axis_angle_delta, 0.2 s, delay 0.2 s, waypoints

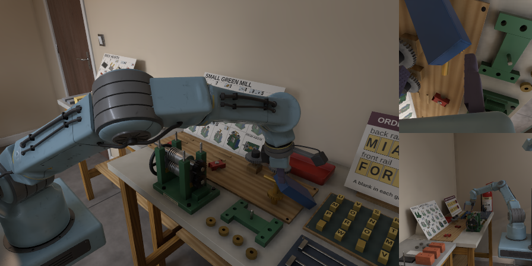R 539 -428 981, 24 -7 -97, -90 -40 -19, 72. Base. Camera 0 -670 1369, 64 64 -42, 71 -71 -1

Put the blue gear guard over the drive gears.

position: 0.7 -1.0 0.0; rotation: -0.57 -0.45 0.69 14.5
base: 0.0 0.1 0.0
